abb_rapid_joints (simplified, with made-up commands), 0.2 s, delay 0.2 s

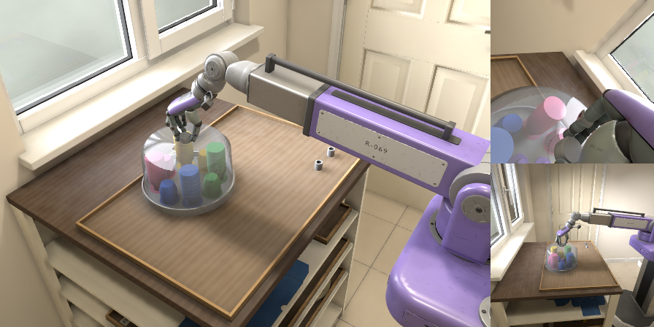R joints 1 95 133 15 -61 -27, 760 38 183, 0 -1 -100, 93 37 0, 25, tips 15 26 122, 21 65 123, 4 67 123, -13 60 120, -28 61 108. Torso joints 688. Base. Camera 37 760 856, 47 -64 -61, -82 -57 -3
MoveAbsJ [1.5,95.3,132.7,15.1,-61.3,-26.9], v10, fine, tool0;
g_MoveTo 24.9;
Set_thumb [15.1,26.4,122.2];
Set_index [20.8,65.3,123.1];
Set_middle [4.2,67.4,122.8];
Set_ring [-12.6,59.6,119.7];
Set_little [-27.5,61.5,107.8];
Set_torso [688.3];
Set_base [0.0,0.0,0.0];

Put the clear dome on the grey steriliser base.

MoveAbsJ [1.5,95.3,137.6,15.1,-61.8,-26.7], v100, fine, tool0;
g_MoveTo 10.2;
Set_thumb [18.0,43.5,117.2];
Set_index [20.0,53.3,121.2];
Set_middle [4.4,64.8,121.7];
Set_ring [-12.6,59.5,119.7];
Set_base [0.1,0.1,0.0];
